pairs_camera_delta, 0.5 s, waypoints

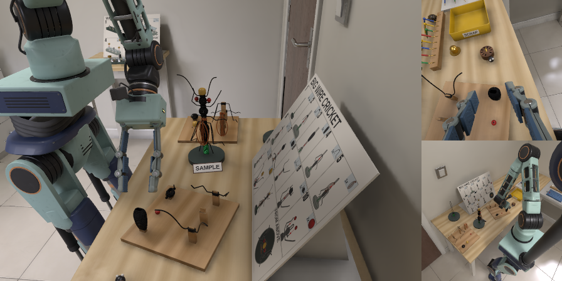R -151 86 612, -1 98 -19, -100 1 9, 51. Base. Camera 489, -5 -87 -49

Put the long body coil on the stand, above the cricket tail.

position x=+0 y=+57 z=+10 rotation rx=+0.1 ry=+0.0 rz=+0.2 | base forward=+0 left=+0 turn_left=+0.0
